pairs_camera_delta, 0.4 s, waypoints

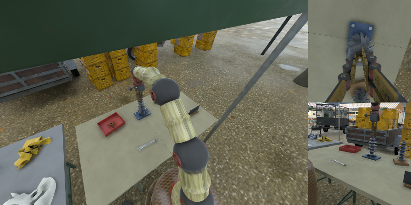R -123 -25 932, -1 70 71, -71 -51 49, 12. Base. Camera 859, 0 -70 -71

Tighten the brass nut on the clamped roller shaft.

position x=-1 y=-1 z=+1 rotation rx=-0.4 ry=+35.3 rz=+35.6 grip=-12 | base forward=+0 left=+0 turn_left=+0.0
